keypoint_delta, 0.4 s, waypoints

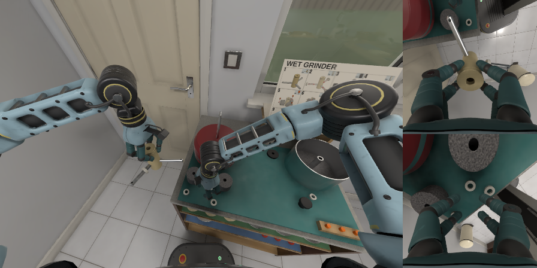R 20 545 211, -5 100 -2, 50 0 -86, 31, tips 19 -24 131, 19 24 131, -19 23 131, -19 -23 131. L -164 353 253, 0 100 0, -39 0 -92, 18, tips 19 18 130, 19 -17 130, -19 -16 130, -19 16 130. Base. Camera 1443, 0 73 68, 100 0 0

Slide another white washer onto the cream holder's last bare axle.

R504551501497500503503500496i500501500m500499500r500500500 L502499500505499515493499487t498476489i506539474m506538474r506462474 B500500500
